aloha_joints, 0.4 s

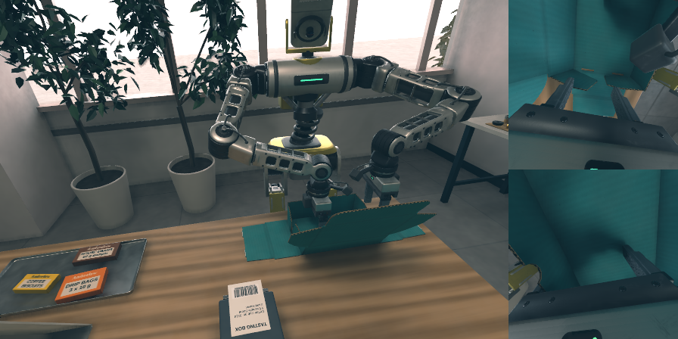R joints 67 19 -101 96 -114 75 -10, 359 -26 15, -1 1 -100, 100 4 -1, 103. L joints 75 37 -94 104 -103 81 -21, 403 131 99, -3 0 -100, -100 -2 3, 70. Torso joints 468. Base. Camera 1007 -224 584, -88 1 -48, 4 100 -6
[1.315, 0.652, -1.639, 1.818, -1.794, 1.421, -0.360, 0.63, 1.167, 0.326, -1.765, 1.682, -1.984, 1.306, -0.168, 0.94, 0.468, 0.000, 0.000, 0.000]

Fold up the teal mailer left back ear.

[1.295, 0.649, -1.647, 1.792, -1.773, 1.416, -0.382, 0.63, 1.155, 0.317, -1.763, 1.641, -1.954, 1.302, -0.199, 0.94, 0.467, 0.000, 0.000, 0.000]
